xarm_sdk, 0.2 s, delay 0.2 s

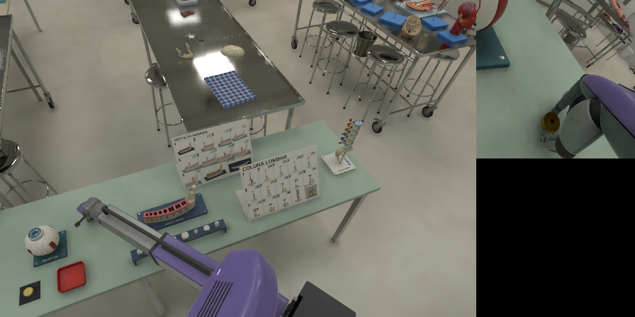R 924 52 15, 0 0 -100, 100 -3 0, 13, tips 15 23 122, 16 64 122, 7 36 87, -8 31 78, -18 32 70. Base. Camera -83 264 1390, 35 -54 -76, -82 -58 3
arm.set_servo_cartesian([923.9, 52.0, 15.5, -179.8, -0.1, 88.4])
arm.set_gripper_position(115)
arm.move_thumb(14.9, 22.8, 122.0)
arm.move_index(15.6, 64.4, 122.4)
arm.move_middle(6.6, 36.3, 87.0)
arm.move_ring(-8.3, 31.1, 78.2)
arm.move_little(-18.0, 32.4, 70.0)
base.move(0.0, 0.0, 0.0)

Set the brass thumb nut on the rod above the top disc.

arm.set_servo_cartesian([924.0, 51.9, 15.5, -179.8, -0.1, 88.4])
arm.set_gripper_position(0)
arm.move_thumb(15.8, 35.4, 119.4)
arm.move_index(16.6, 54.6, 120.4)
arm.move_middle(6.6, 34.3, 82.9)
arm.move_ring(-8.3, 30.1, 74.2)
arm.move_little(-17.0, 31.4, 66.0)
base.move(0.1, 0.1, 0.0)
